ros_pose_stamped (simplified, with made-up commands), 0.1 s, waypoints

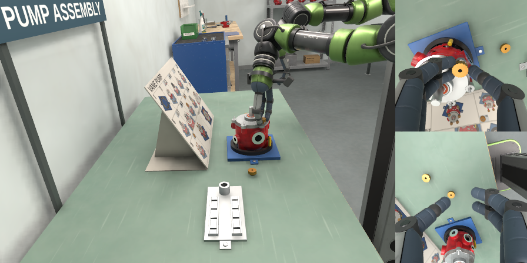R 295 -163 1011, 0 0 -100, -99 12 0, 30, tips 0 -24 146, 12 23 147, -12 23 146. L 323 132 978, 1 0 -100, 25 97 0, 18, tips 0 19 145, 12 -16 147, -12 -16 147. Base. Camera 280 959 1319, 26 -87 -41, -97 -24 -9
right_pose: {position: {x: 0.2954, y: -0.1632, z: 1.0113}, orientation: {x: -0.663, y: 0.749, z: -0.001, w: 0.001}}
right_gripper: {position: 0.0300}
right_thumb: {thumb_x: 0.0000, thumb_y: -0.0242, thumb_z: 0.1455}
right_index: {index_x: 0.0115, index_y: 0.0226, index_z: 0.1466}
right_middle: {middle_x: -0.0115, middle_y: 0.0233, middle_z: 0.1465}
left_pose: {position: {x: 0.3230, y: 0.1320, z: 0.9781}, orientation: {x: 0.125, y: 0.992, z: 0.001, w: 0.006}}
left_gripper: {position: 0.0177}
left_thumb: {thumb_x: 0.0000, thumb_y: 0.0186, thumb_z: 0.1454}
left_index: {index_x: 0.0115, index_y: -0.0164, index_z: 0.1467}
left_middle: {middle_x: -0.0115, middle_y: -0.0161, middle_z: 0.1469}
base: {forward: 0.0000, left: 0.0000, turn_left: 0.000}

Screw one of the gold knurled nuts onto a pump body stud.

right_pose: {position: {x: 0.2949, y: -0.1625, z: 1.0116}, orientation: {x: -0.663, y: 0.749, z: -0.002, w: 0.000}}
right_thumb: {thumb_x: 0.0000, thumb_y: -0.0244, thumb_z: 0.1459}
right_index: {index_x: 0.0115, index_y: 0.0225, index_z: 0.1466}
right_middle: {middle_x: -0.0115, middle_y: 0.0232, middle_z: 0.1465}
left_pose: {position: {x: 0.3238, y: 0.1315, z: 0.9778}, orientation: {x: 0.328, y: 0.945, z: 0.002, w: 0.001}}
left_gripper: {position: 0.0158}
left_thumb: {thumb_x: 0.0000, thumb_y: 0.0175, thumb_z: 0.1460}
left_index: {index_x: 0.0115, index_y: -0.0158, index_z: 0.1469}
left_middle: {middle_x: -0.0115, middle_y: -0.0150, middle_z: 0.1472}
base: {forward: -0.0001, left: 0.0000, turn_left: -0.001}
